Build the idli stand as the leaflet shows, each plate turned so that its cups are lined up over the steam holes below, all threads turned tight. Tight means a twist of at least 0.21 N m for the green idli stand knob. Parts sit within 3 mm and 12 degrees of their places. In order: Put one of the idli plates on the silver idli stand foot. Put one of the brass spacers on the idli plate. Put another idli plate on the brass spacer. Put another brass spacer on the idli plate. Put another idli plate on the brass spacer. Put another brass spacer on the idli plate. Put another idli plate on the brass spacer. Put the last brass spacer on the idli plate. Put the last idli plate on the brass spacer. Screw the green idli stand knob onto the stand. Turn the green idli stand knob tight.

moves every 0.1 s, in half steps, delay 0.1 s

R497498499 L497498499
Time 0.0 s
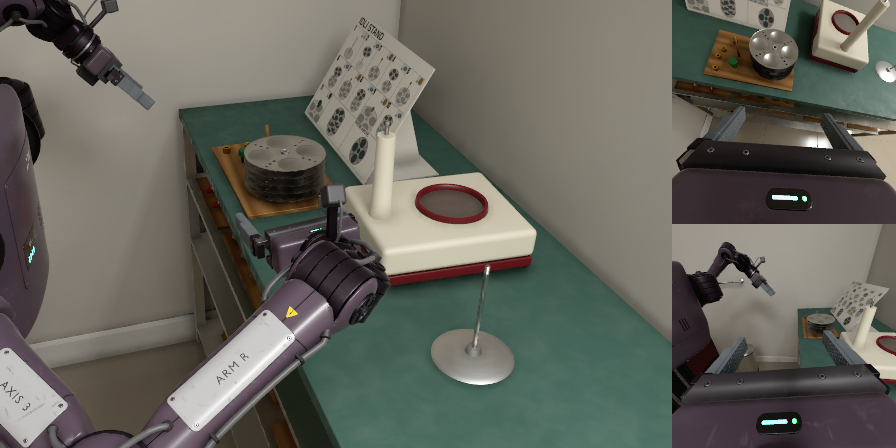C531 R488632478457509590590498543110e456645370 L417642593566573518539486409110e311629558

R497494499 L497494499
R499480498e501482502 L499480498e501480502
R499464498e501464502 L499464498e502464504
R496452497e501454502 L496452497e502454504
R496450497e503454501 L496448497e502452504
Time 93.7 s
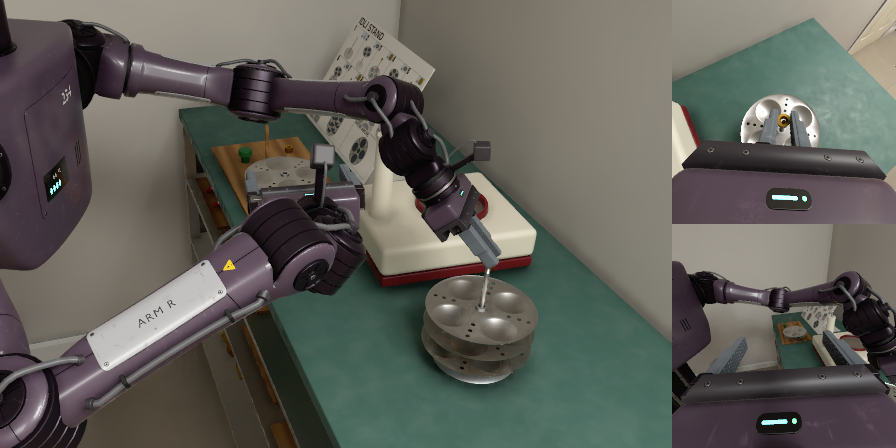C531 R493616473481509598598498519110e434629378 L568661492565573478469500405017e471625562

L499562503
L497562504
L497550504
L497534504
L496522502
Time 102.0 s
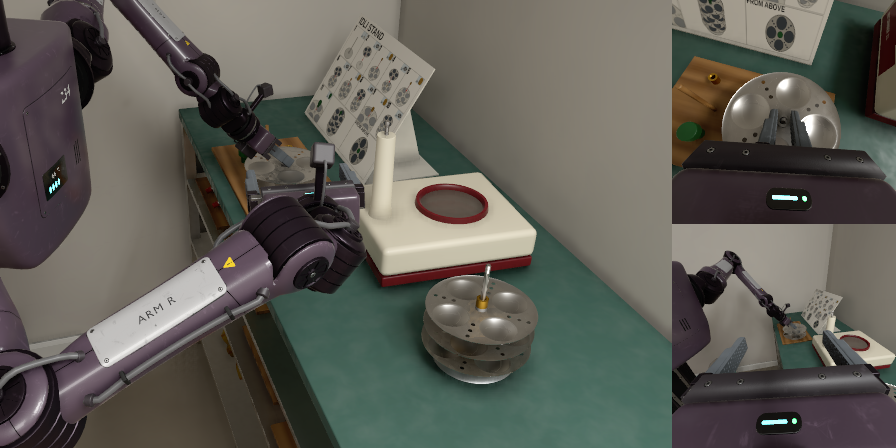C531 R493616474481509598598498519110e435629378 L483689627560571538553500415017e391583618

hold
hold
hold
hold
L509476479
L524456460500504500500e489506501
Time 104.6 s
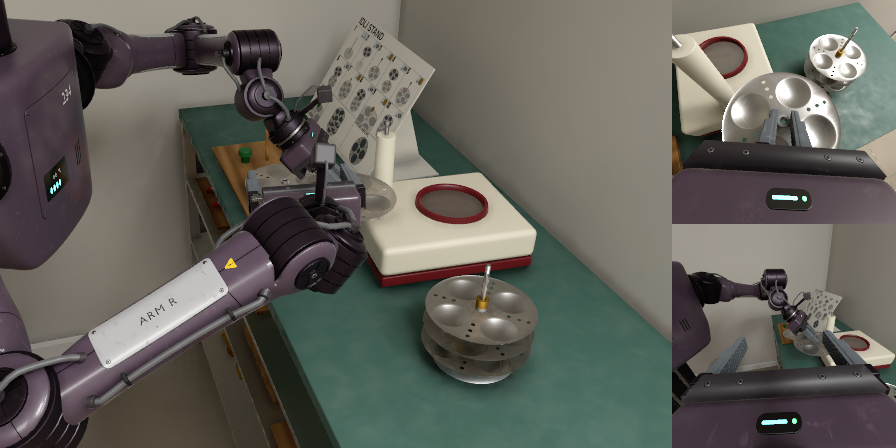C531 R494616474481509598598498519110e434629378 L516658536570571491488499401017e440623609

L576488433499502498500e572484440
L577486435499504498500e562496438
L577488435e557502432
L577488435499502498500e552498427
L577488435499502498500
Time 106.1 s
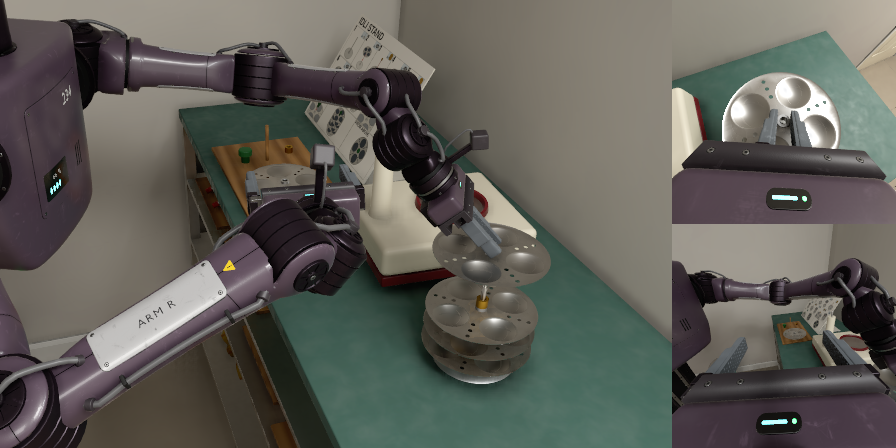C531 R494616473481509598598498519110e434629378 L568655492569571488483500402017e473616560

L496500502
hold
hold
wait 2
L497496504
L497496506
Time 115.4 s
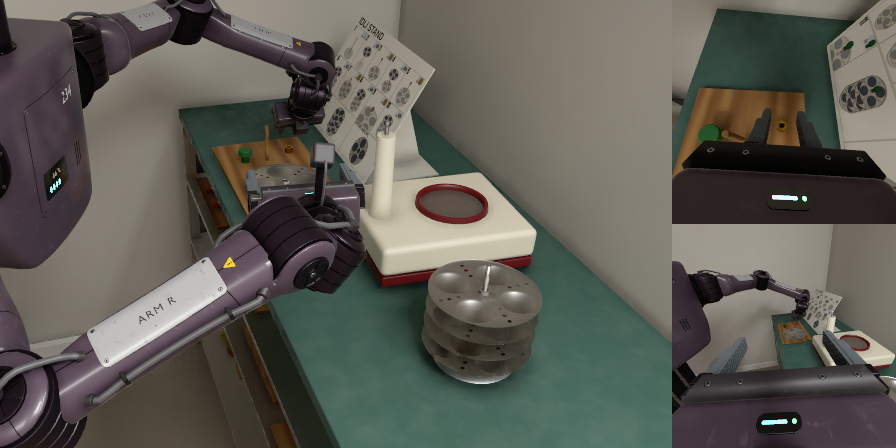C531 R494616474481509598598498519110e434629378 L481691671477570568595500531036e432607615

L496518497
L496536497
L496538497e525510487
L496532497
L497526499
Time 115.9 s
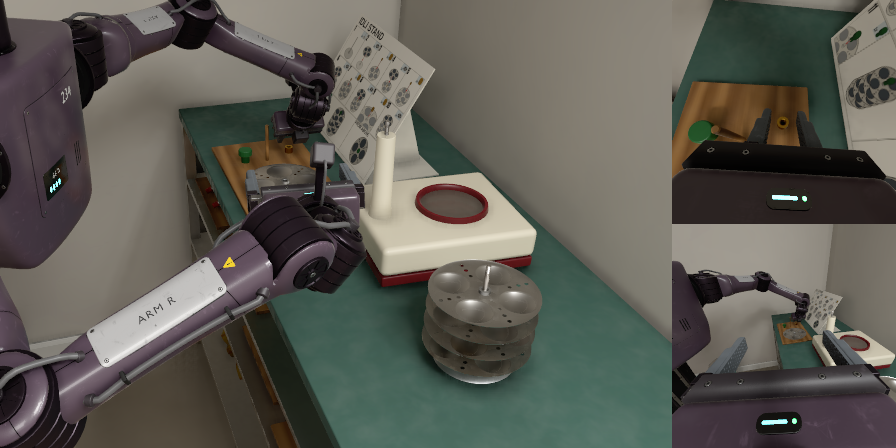C531 R494616474482509598598498519110e434629378 L481698671477570568595500532036e435609614

L496520497
L496508497
hold
hold
L499498498
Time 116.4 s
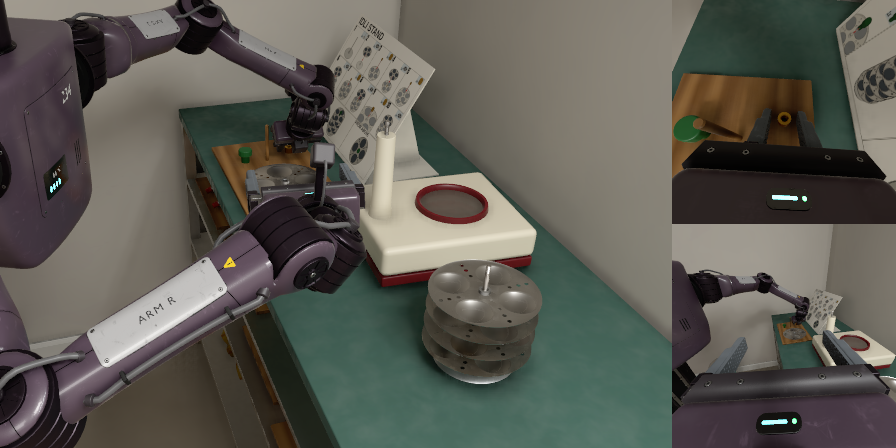C531 R494616474481509598598498519110e434629378 L480703671477570568595500531036e437611612

hold
L499496498500500500464
L497496499
hold
hold
hold
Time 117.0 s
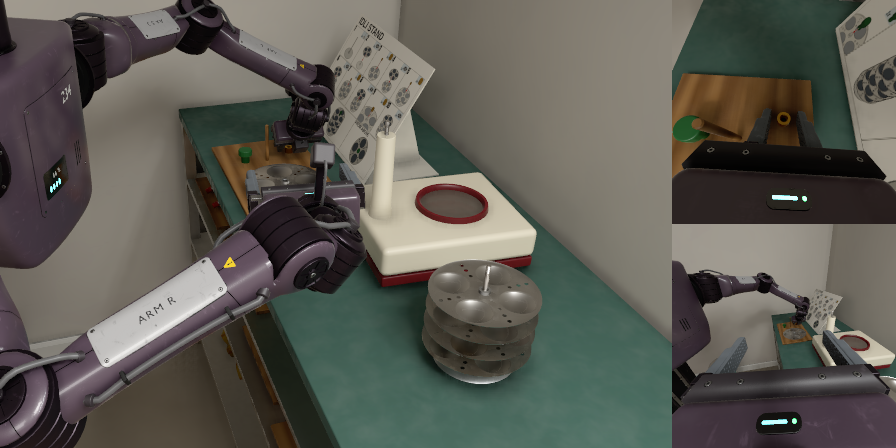C531 R494616474482509598598498519110e434629378 L481703671477570568595500532032e437611612

hold
L496494497
L496482497
L499466498
L499458498
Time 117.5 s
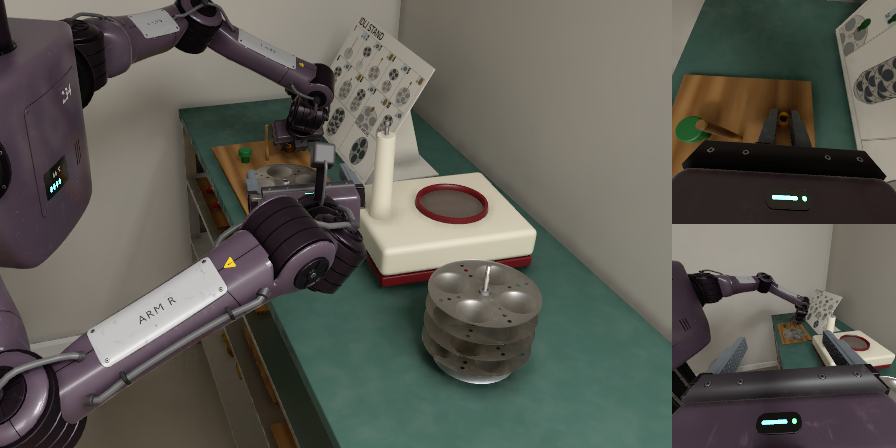C531 R494616474481509598598498519110e434629378 L481702671477570568595500531017e436610613

L496460497
L496468497
L497478499
L497486499
hold
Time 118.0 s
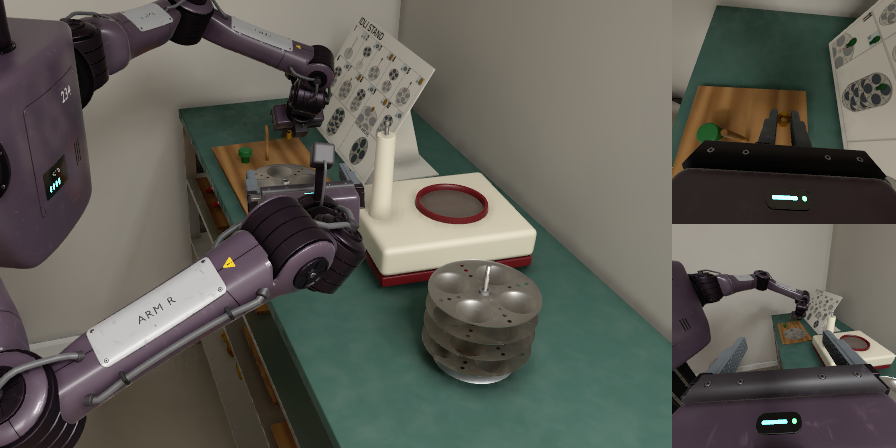C531 R493616474481509598598498519110e434629378 L481693671478570568595500531017e433607615

hold
hold
L506492468500510500500
L514488436500522500500
L520484417502530499500
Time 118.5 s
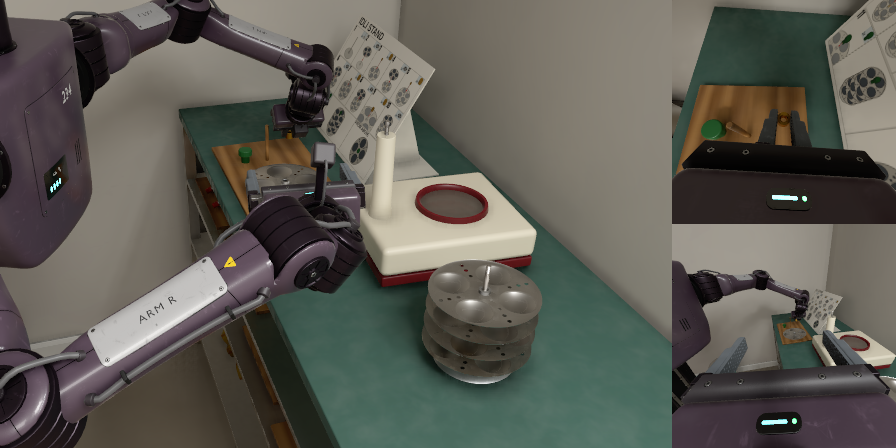C531 R494616474481509598598498519110e434629378 L482691664483570570597500523017e429607616

L522484407500534500500
L521484403500536500500e493490504
L522486405500534500500e504480495
Re503496501 L524484404500534500500e514476493
L523484402500536500500e519472490
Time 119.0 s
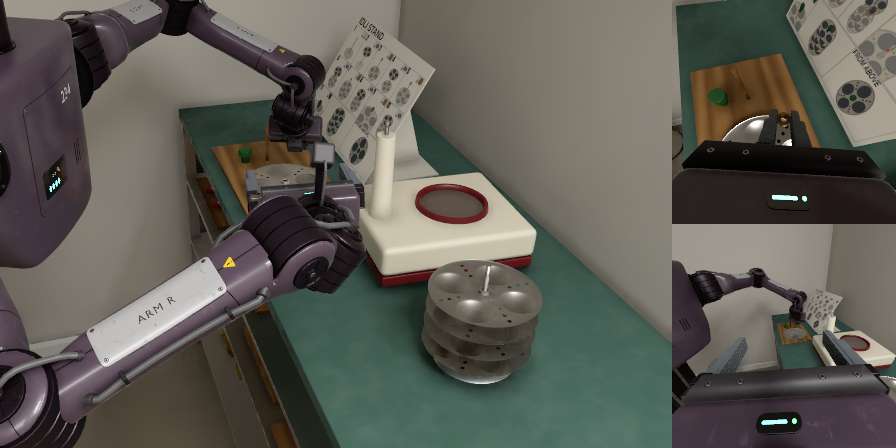C531 R494616474481509598598498519110e434629378 L489688641505569572600500493017e426604618

L521484403500536500500e523472488
L521484403500534500500e530474484
L521484401500534500500e535478481
L522484400500536500500e536478479
L524484399500536500500e536484479
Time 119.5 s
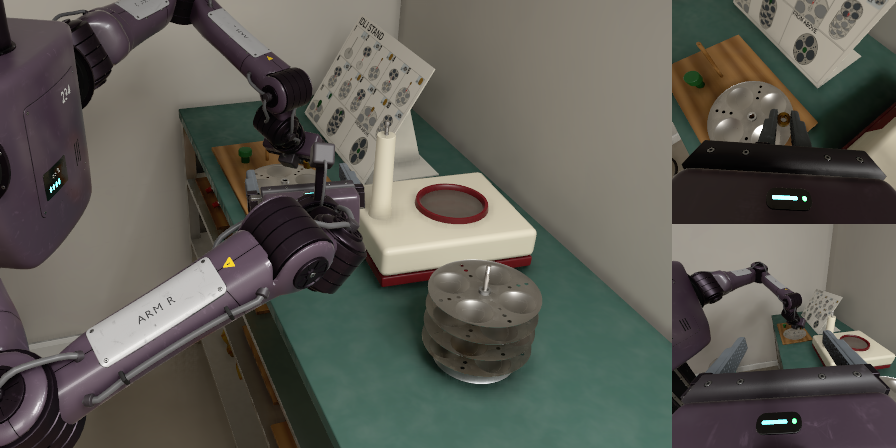C531 R494616474481509598598498519110e434629378 L495684613529569566592500460017e432598614

L525484401500536500500e539484475
L526484403498536501500e542480469
L529482404500534500500
L531480405500536500500
L534482405500536500500
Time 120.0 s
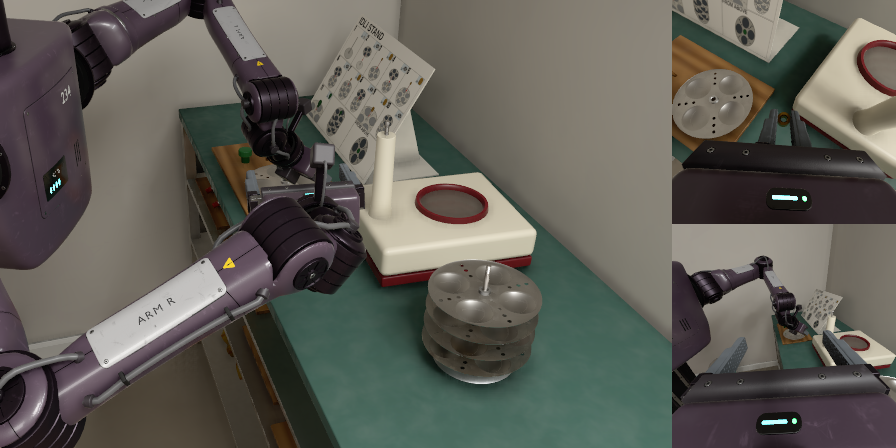C531 R494616474481509598598498519110e434629378 L504679583551569551570500429017e444591606

L536480409500536500500
L539478410498536501500
L545476409497536499500e522480473
L550476406499536498500e526482468
L555474406500534500500e526488468
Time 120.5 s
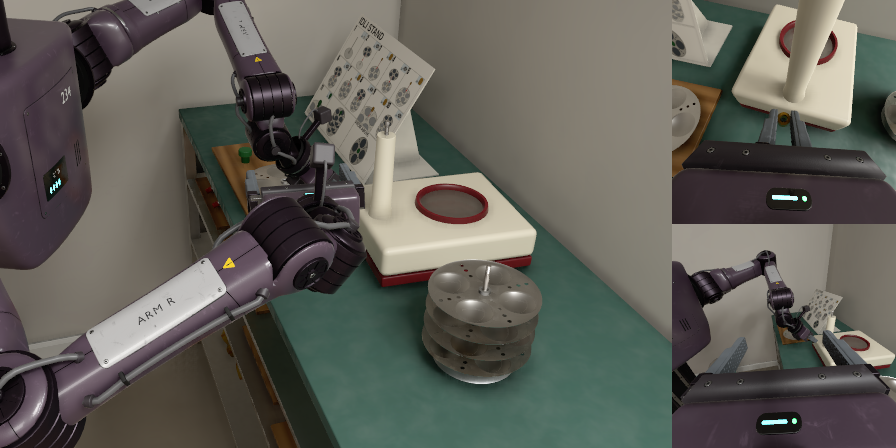C531 R493616474481509598598498519110e434629378 L515674560564569532545500411017e450588600

L556474409500532500500e524490469
L560472412499530498500e525490466
L564472415499528498500e524490465
L566474418498528501500e525492462
L566474418498528501500e524494460
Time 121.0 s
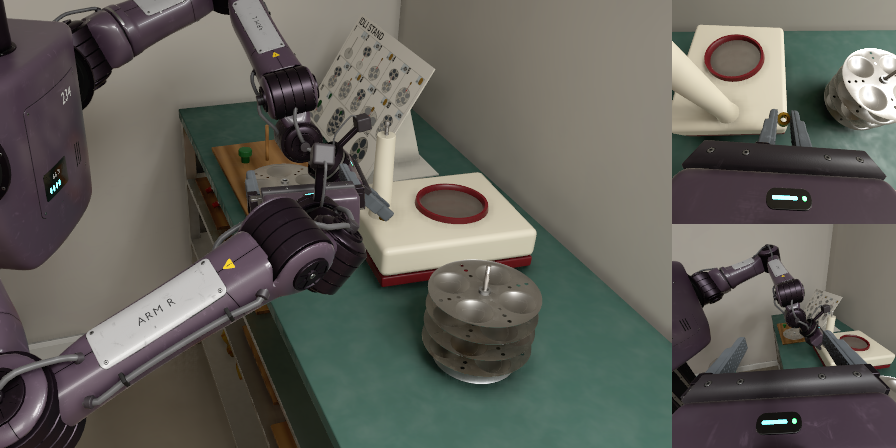C531 R494616474481509598598498519110e434629378 L534666533571570511514500401017e459584588

L566472418499528498500
L566472420499526498500
L566472420500526500500
L564472419500526500500
L564472419497526499500
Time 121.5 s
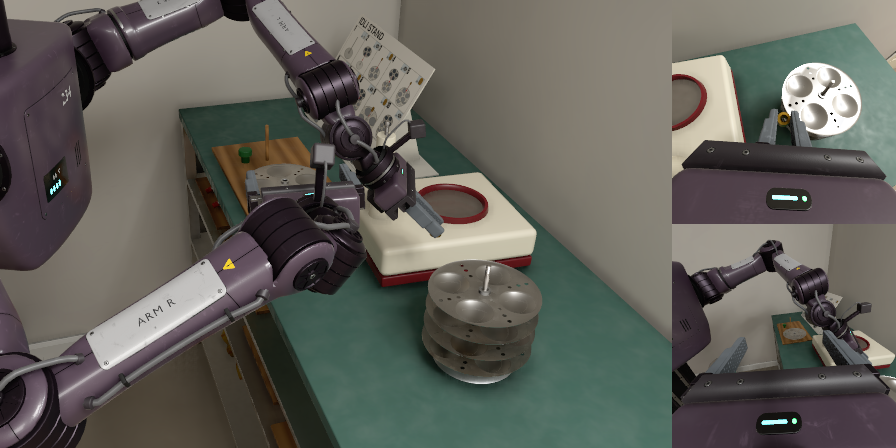C531 R494616474481509598598498519110e434629378 L553659510571570492488501401017e466583575

L562472425497526499500e523504441
L554478435499524498500
L544486446499518498500
L526502468500510500500
L511514490500504500500
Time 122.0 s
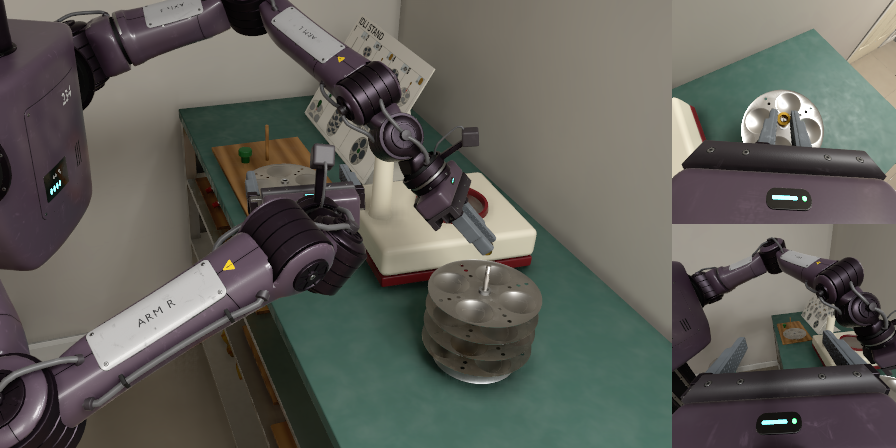C531 R494616473481509598598498519110e434629378 L567655493569569479470500405017e470584563

L503512501
L499504503
L497502504
hold
hold
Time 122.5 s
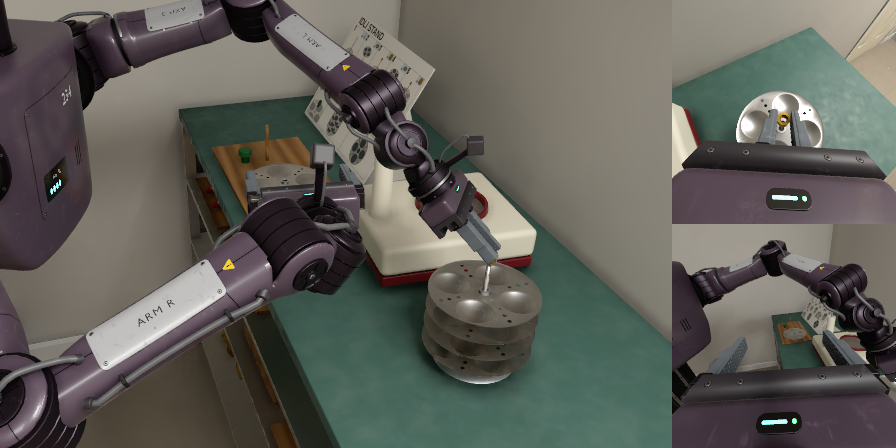C531 R493616473481509598598498519110e434629378 L568658492568569478469500405017e471586561

hold
hold
hold
L497498504
L497498506
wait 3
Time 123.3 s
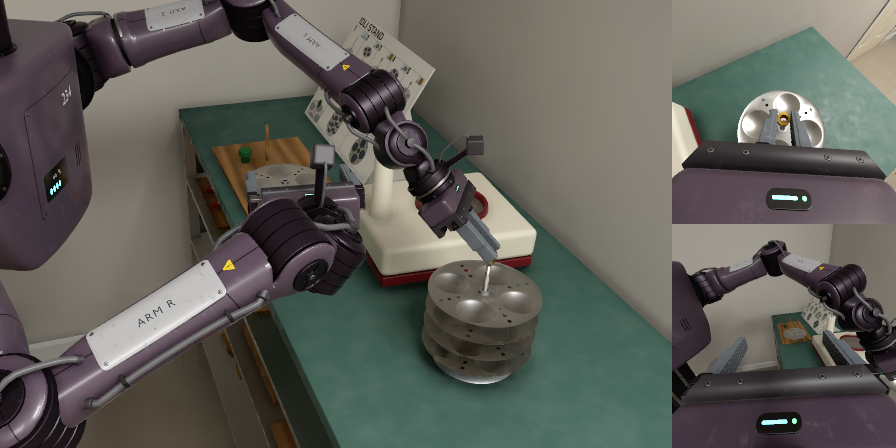C531 R494616473481509598598498519110e434629378 L568658493568570478469500405017e471586561

L497506499
L497516499
L498524501
L498530501
L496540502
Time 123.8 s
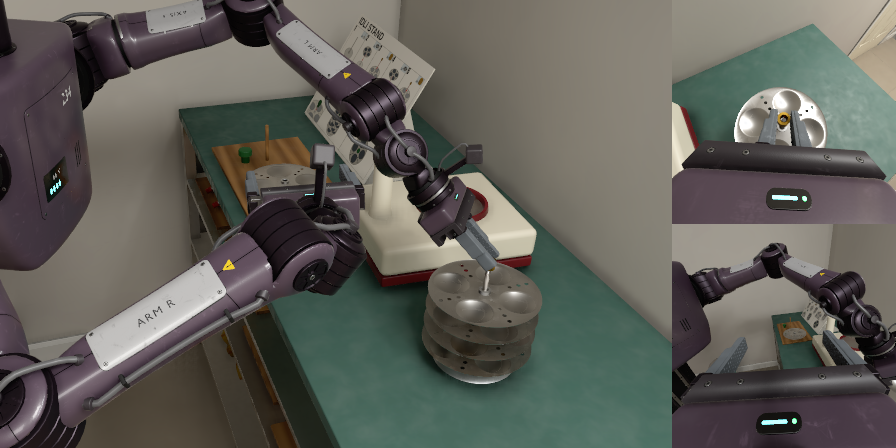C531 R493616473481509598598498519110e434629378 L568662492568570478469500405017e471588561

L496542502
L496534502499502498500
L497522504
L497508504
hold
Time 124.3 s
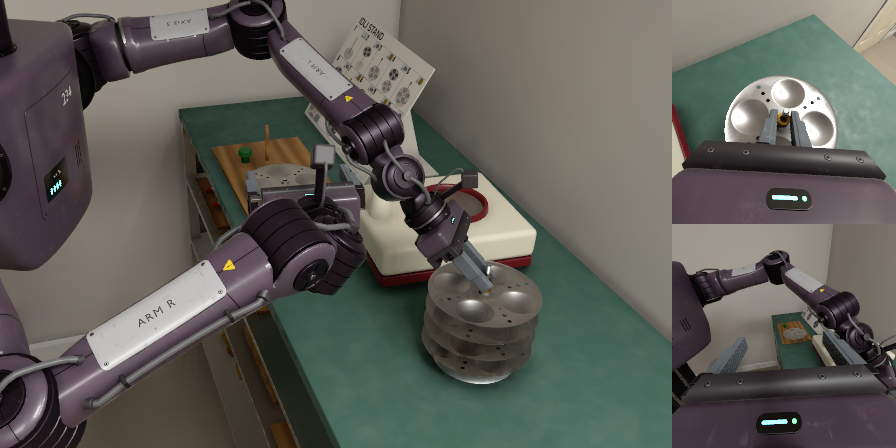C531 R494616473481509598598498519110e434629378 L568671492569569477468500405017e473593560

hold
hold
L499500503500500500518
hold
L496500502
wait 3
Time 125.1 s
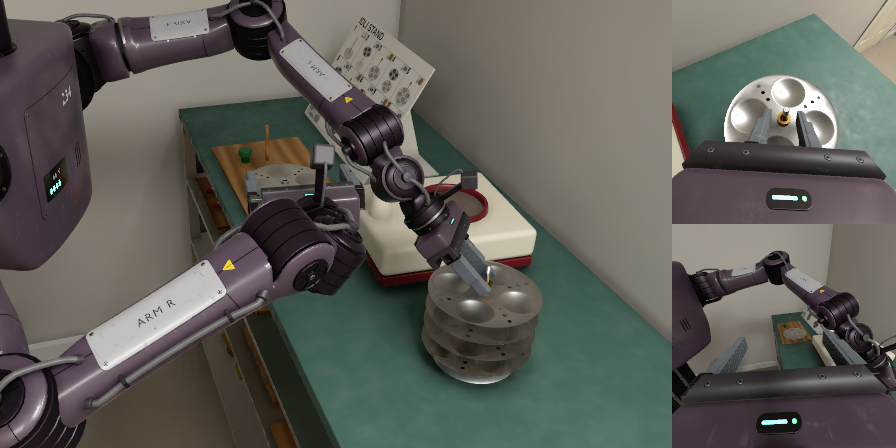C531 R494616473481509598598498519110e434629378 L567672492569569477468500405035e473594560

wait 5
L498498501
hold
L498498501
hold
hold
L479480511500498500500
L456466523500496500500e488468529
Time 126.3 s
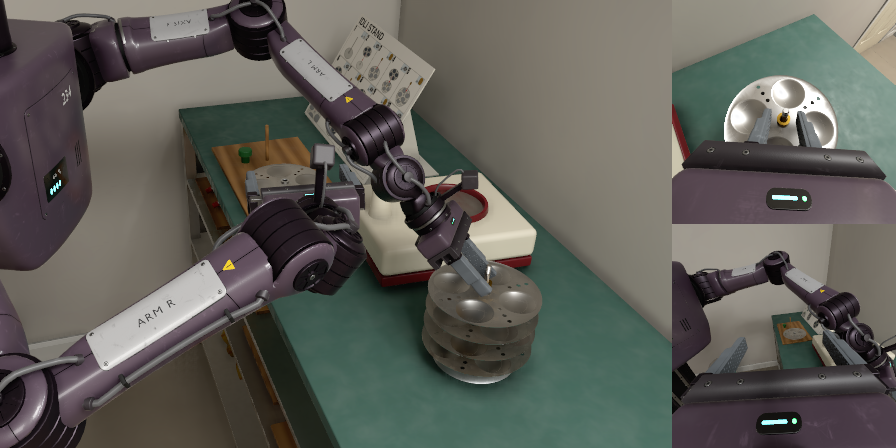C531 R494616473481509598598498519110e434629378 L566670493569569478469500405035e472592562

L438468546500490500500
L429482567500482500500
L428498578499478503500
L429508585501476502500
L433512587500474500500
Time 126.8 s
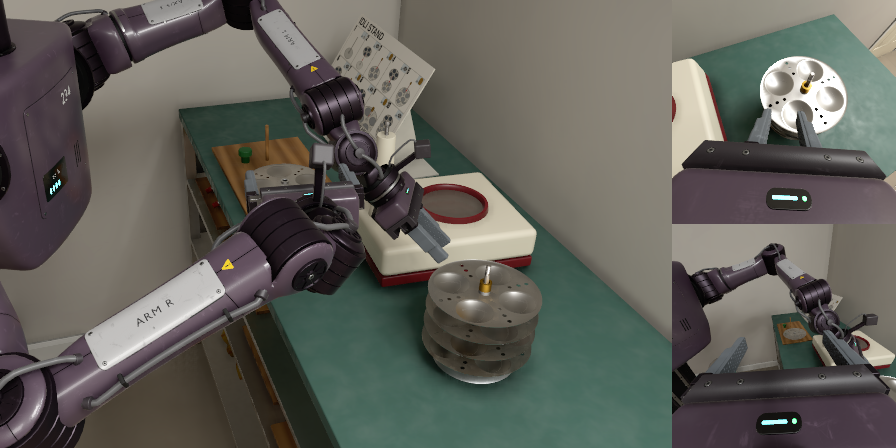C531 R493616473482509598598498519110e434629378 L550666508571569487483500402035e466586575

L434512589500472500500e473498548
L435510591501474502500e470498547
L436508592501476502500e467502549
L439508595501476502500e463510553
L440508597501476502500e457528561
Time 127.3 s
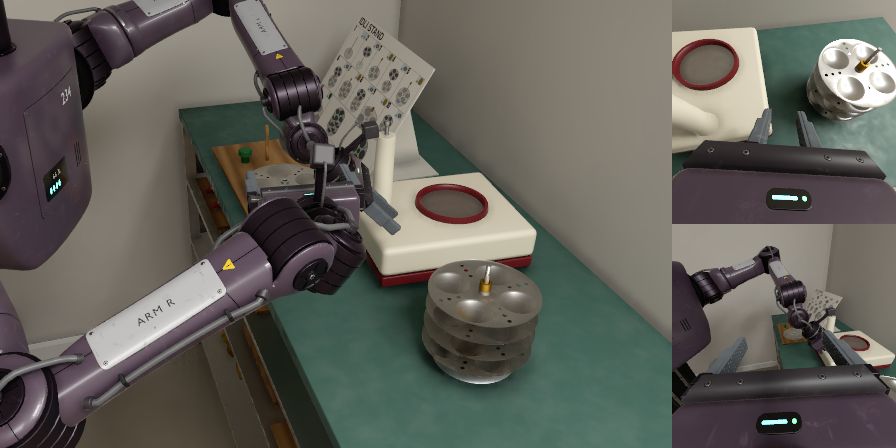C531 R493616473481509598598498519110e434629378 L532669533572570504506500400035e457586591

L445506599500478500500e449532563
L449506601500478500500e443528559
L452504602501480502500e431542563
L454502601501480502500
L455504603500480500500
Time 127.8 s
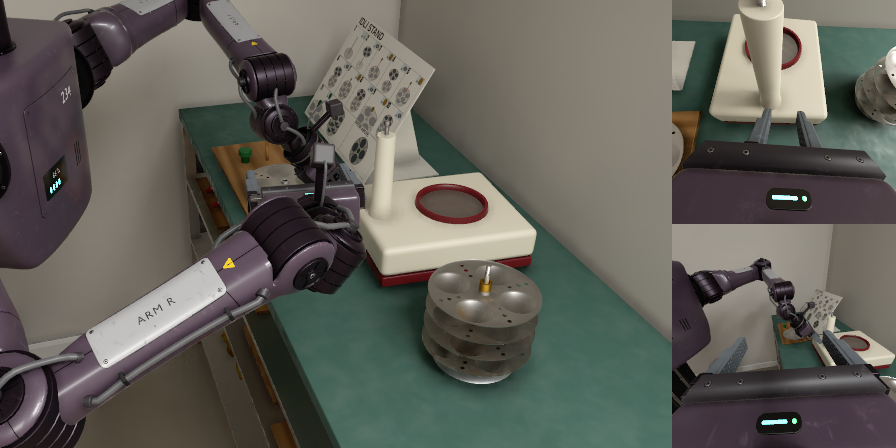C531 R494616474481509598598498519110e434629378 L518670560569570518526499404035e440594610

L455506600500480500500
L453512599501478502500
L452516598501476502500
L449520597500472500500
L449522597502470499500
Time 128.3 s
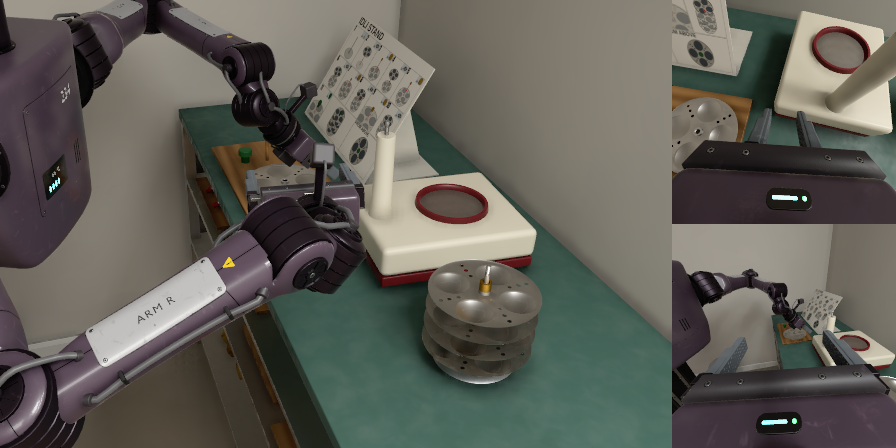C531 R493616474481509598598498519110e434629378 L504674591562571534549499413035e410608622

L450526594502470499500
L448530590500468500500
L445536590500466500500
L448536586500468500500e459514495
L453534574500470500500e471514497
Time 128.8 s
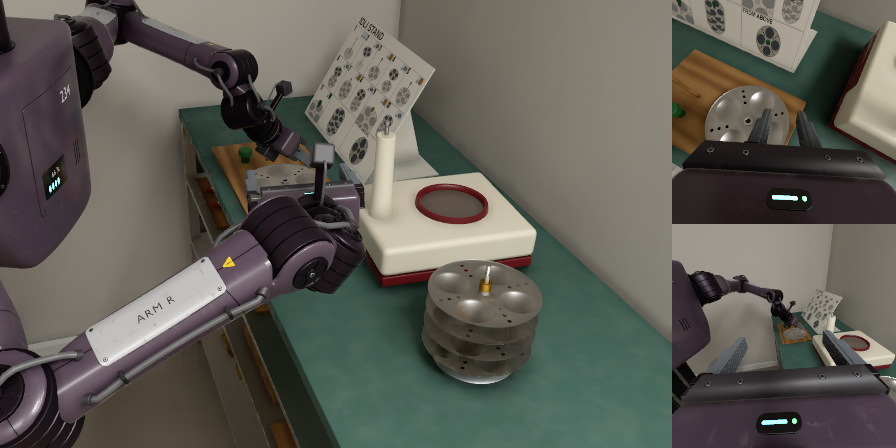C531 R493616474481509598598498519110e434629378 L491683614550571550571500429035e395612622

L459528560500474500500e485508497
L469520544500482500500e492500497
L481512528500488500500
L488506515501492502500
L494502505
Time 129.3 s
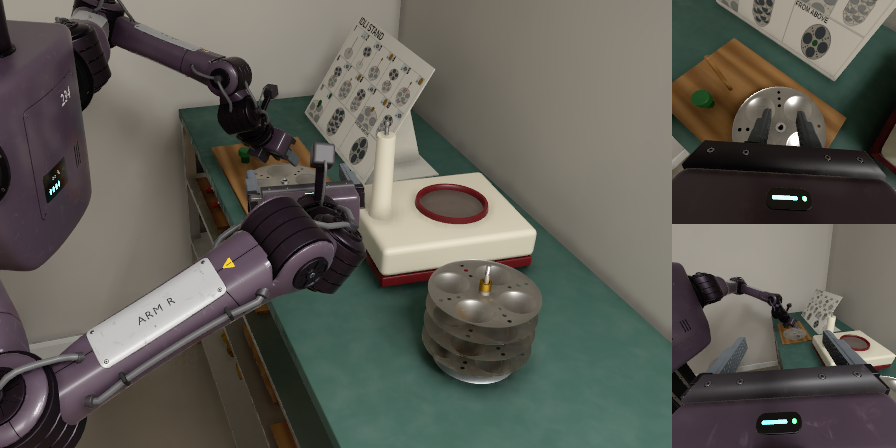C531 R493616474481509598598498519110e435630378 L483689627540571558583500444035e389615621

hold
hold
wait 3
L498498496
hold
hold
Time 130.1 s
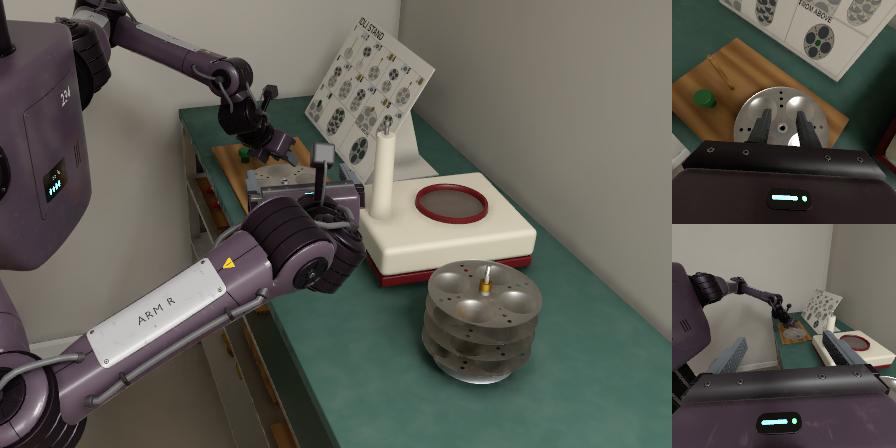C531 R493616474481509598598498519110e435630378 L482689628539571559583500444035e390614621

hold
L496516497
L497534495e522486502
L498540496e528480506
L498536496e531480504
L496528497
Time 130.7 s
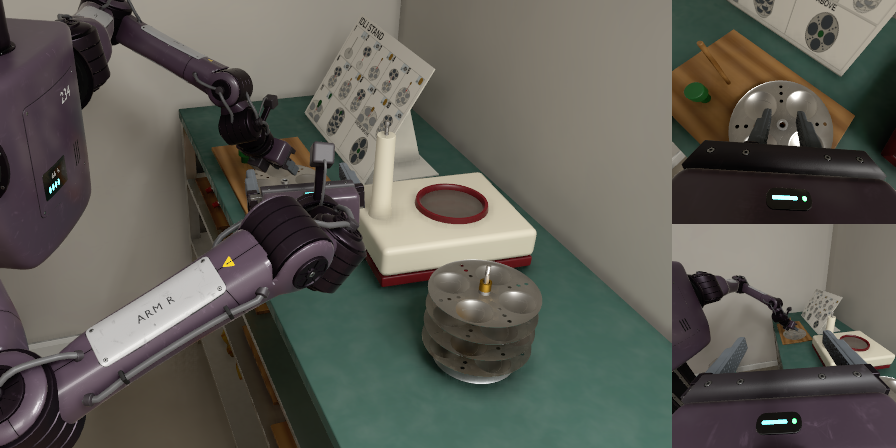C531 R493616474481509598598498519110e434629378 L483696627539571559583500445035e393612622

L496518497
L496508497
hold
hold
hold
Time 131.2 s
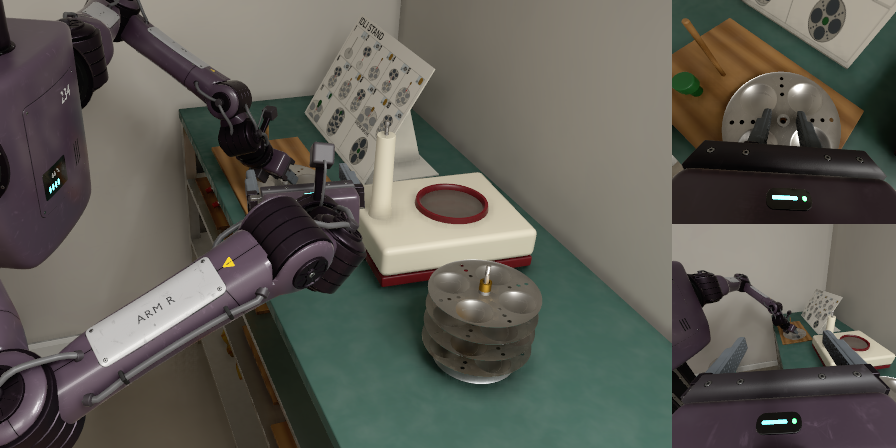C531 R493616474482509598598498519110e434629378 L482700627539571559583500445035e396610622

L497498499500500500464
hold
hold
hold
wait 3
L497484499
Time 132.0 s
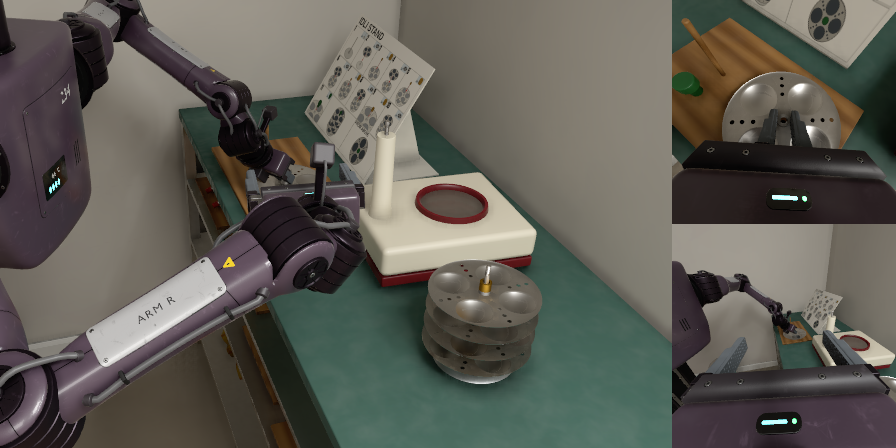C531 R493616474481509598598498519110e434629378 L482700627539571559583500445018e396610622

L497466499
L499462498
L499468498
L498480501
L497492499
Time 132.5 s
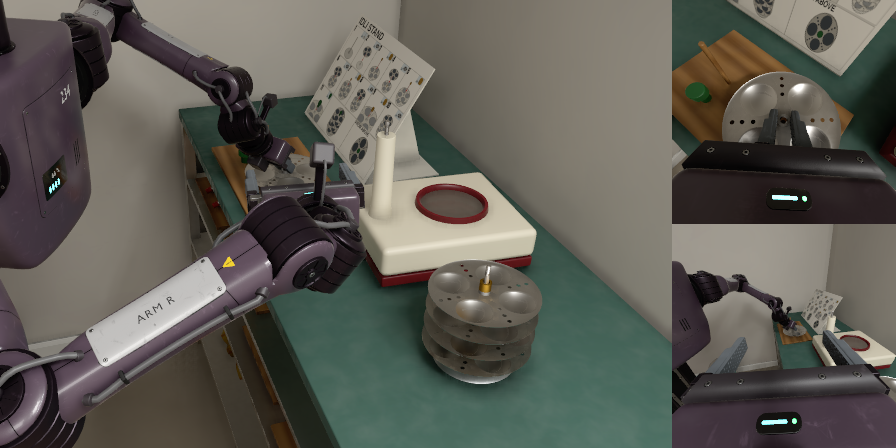C531 R493616474481509598598498519110e434629378 L482693627539571559583500444018e393611622

hold
hold
L528478488502508499500
L559460478502516499500
L576448472500520500500
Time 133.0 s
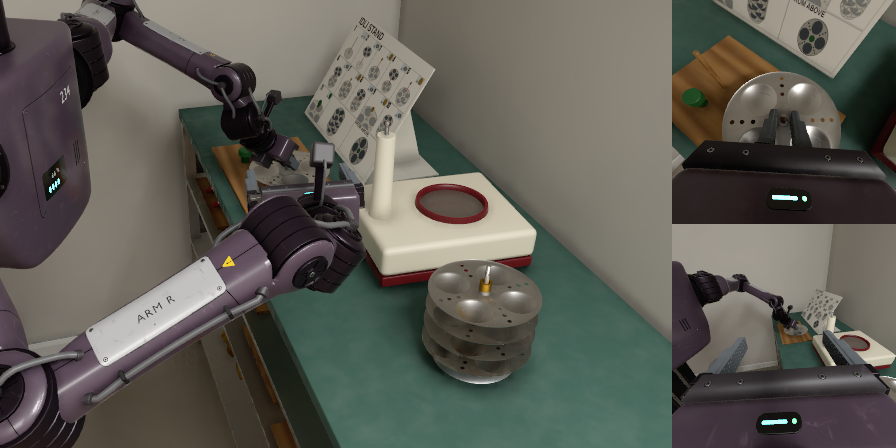C531 R493616474481509598598498519110e434629378 L487690625542571557581500441018e394611622

L585442469500522500500
L587442468500522500500
L586440466499524498500
L584440467499524498500
L584440467500524500500
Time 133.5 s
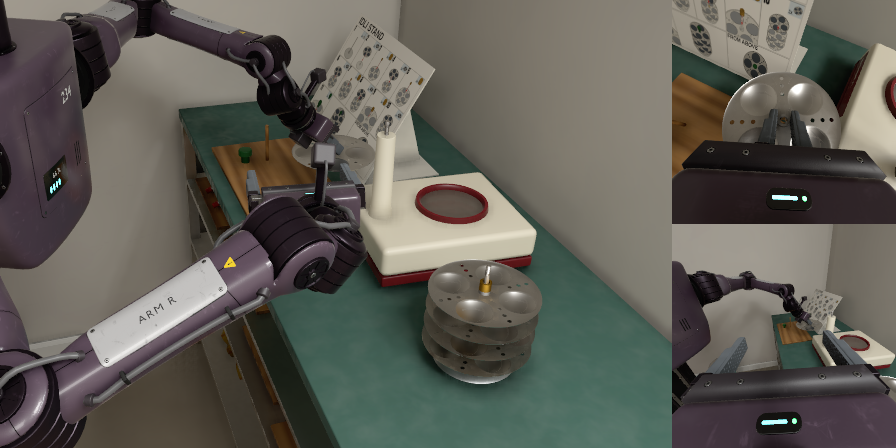C531 R494616474481509598598498519110e434629378 L511675617553571546566500425018e408608622

L586440466500524500500
L586440466501524497500e561476486
L586440466501524497500
L586436466499522498500
L582442459500522500500
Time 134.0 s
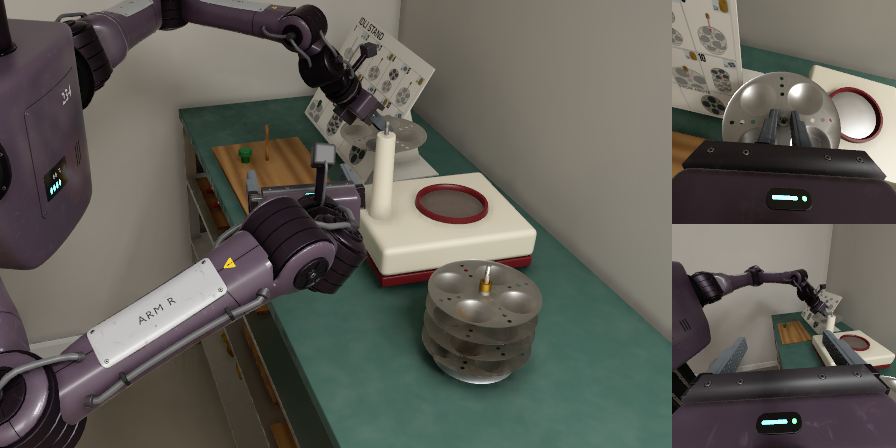C531 R494616474482509598598498519110e434629378 L538658607563571532546499411018e426601617

L582446455502522499500
L579454445500520500500
L576460433500520500500
L570468423501516497500
L562478416499512498500
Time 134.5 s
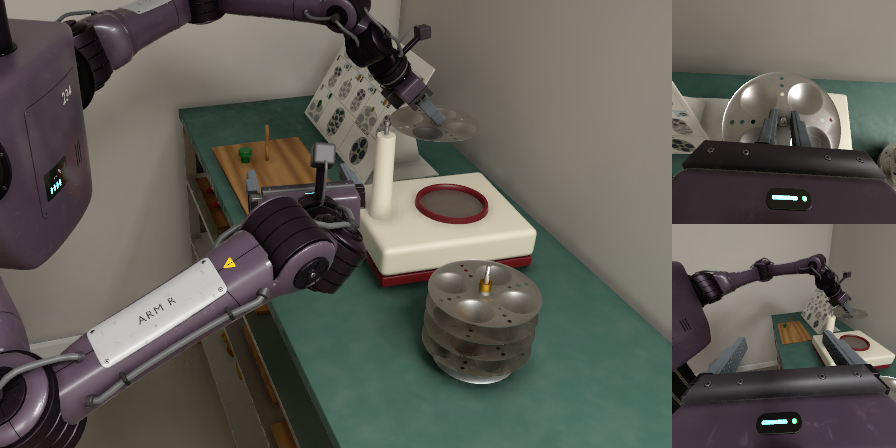C531 R494616474482509598598498519110e434629378 L559647593567571520529500404018e441596609

L553488407500510500500e567484438
L547496403500510500500e561488436
L537500399499510498500e555492437
L531502396499512498500
L522502396502516499500
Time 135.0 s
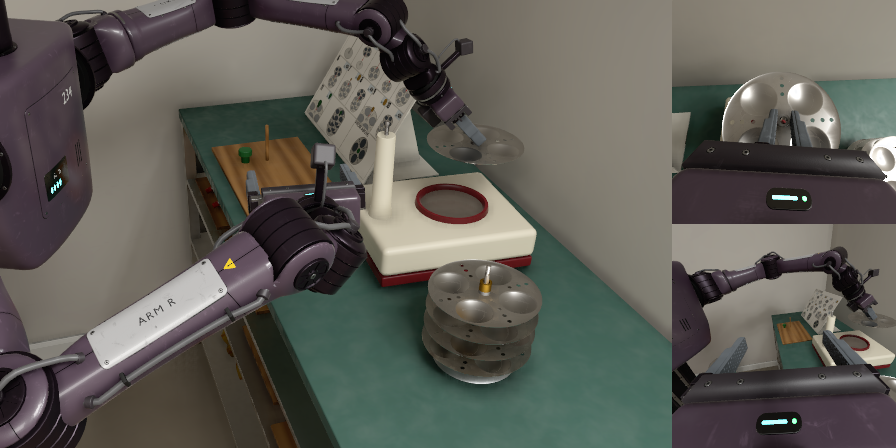C531 R494616474481509598598498519110e434629378 L573646567569571513519499402018e457592594

L513504392500520500500
L505504389500524500500
L496506389500528500500
L488506391499532498500
L482504392499534498500
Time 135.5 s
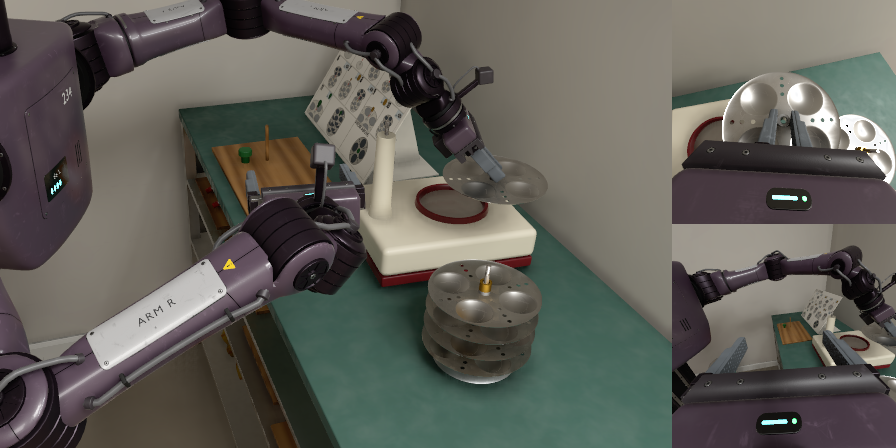C531 R494616474481509598598498519110e434629378 L576648536570572497496500400018e465593581

L477506392500536500500
L476508393500536500500e517498464
L476506393500536500500
L477504397500534500500
L479508412498530501500
